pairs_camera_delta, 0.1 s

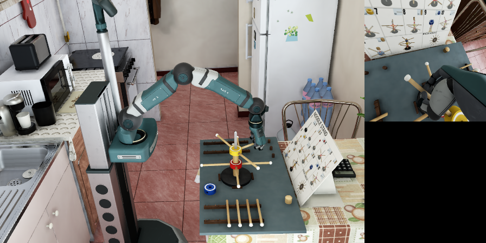R 349 113 1812, -20 45 87, 41 85 -34, 0, tips 18 36 106, 19 54 108, 7 45 63. Base. Camera 1192, -8 -87 -50

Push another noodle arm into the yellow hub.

position x=+2 y=+7 z=-13 rotation rx=+0.8 ry=+9.1 rz=+5.2 thumb thumb_x=+2 thumb_y=+20 thumb_z=-13 index index_x=+5 index_y=-21 index_z=-18 middle middle_x=+0 middle_y=+0 middle_z=+0 | base forward=+0 left=+0 turn_left=+0.0
